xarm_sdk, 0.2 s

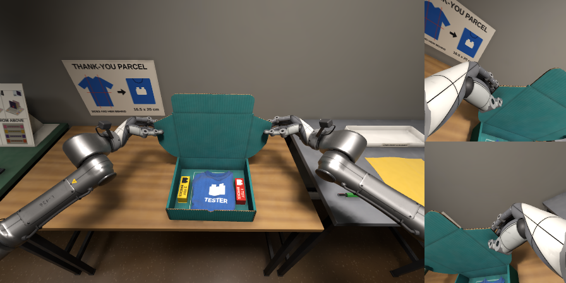R 644 -199 1048, 24 90 -36, 97 -25 0, 16, tips 16 35 134, 25 67 135, 6 67 135, -11 68 131. L 646 190 1046, 30 -88 -36, -95 -33 0, 15, tips 16 -36 134, 25 -67 135, 7 -67 135, -11 -68 131. Base. Head 0 42. Camera 138 0 1446, 74 0 -67, 0 -100 0
right.set_servo_cartesian([644.2, -198.8, 1048.0, 180.0, -68.7, 75.3])
right.set_gripper_position(127)
right.move_thumb(16.0, 35.0, 133.7)
right.move_index(24.8, 66.8, 135.5)
right.move_middle(6.4, 66.7, 134.7)
right.move_ring(-11.4, 67.6, 130.9)
left.set_servo_cartesian([646.1, 189.5, 1046.4, -179.9, -68.6, -71.0])
left.set_gripper_position(123)
left.move_thumb(16.1, -35.5, 134.1)
left.move_index(24.9, -66.9, 135.2)
left.move_middle(6.6, -66.6, 135.3)
left.move_ring(-11.4, -67.8, 131.2)
base.move(0.0, 0.0, 0.0)
head.move(-0.1, 42.0)

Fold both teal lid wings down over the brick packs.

right.set_servo_cartesian([645.8, -199.0, 1048.3, 180.0, -65.6, 77.2])
right.set_gripper_position(86)
right.move_thumb(15.6, 37.2, 132.9)
right.move_index(24.8, 64.9, 134.5)
right.move_middle(6.4, 65.9, 135.2)
right.move_ring(-11.5, 67.1, 130.9)
left.set_servo_cartesian([646.6, 192.2, 1046.4, -180.3, -65.4, -74.1])
left.set_gripper_position(106)
left.move_thumb(15.9, -37.9, 133.5)
left.move_index(24.7, -65.7, 135.0)
left.move_middle(6.6, -65.8, 135.0)
left.move_ring(-11.4, -66.9, 131.2)
